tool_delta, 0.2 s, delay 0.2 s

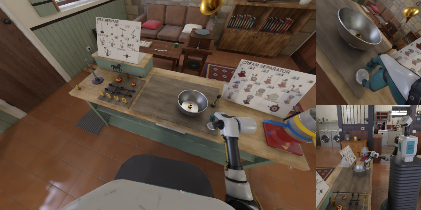R 350 624 312, 0 100 0, -1 0 100, 29, tips 15 25 124, 24 69 125, 6 69 125, -10 40 66, -22 39 60. Base. Camera 677, -1 80 60, 100 1 0

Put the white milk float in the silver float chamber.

R500500510500500500501t500500500i500501500m500500500r500500500l500500500 B500500500
